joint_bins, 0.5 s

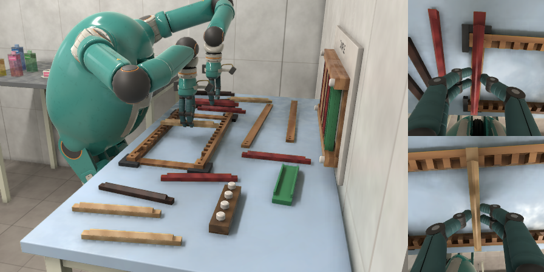R joints 76 66 -47 135 -94 100 -6, 357 -180 54, 3 -1 -100, -1 -100 1, 11, tips 0 -15 145, 12 13 146, -12 13 146. L joints 123 48 -95 117 -78 70 1, 389 39 70, 0 0 -100, 0 -100 0, 11, tips 0 15 145, 12 -14 146, -12 -14 146. Torso joints 434. Base. Camera 680 -1344 458, -21 91 -35, 97 23 1

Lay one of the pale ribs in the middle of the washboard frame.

126 126 126 128 123 127 127 0 128 128 128 128 128 128 128 128 128 128 124 128 127 127 128 131 0 128 128 128 128 128 128 128 128 128 128 128 128 128
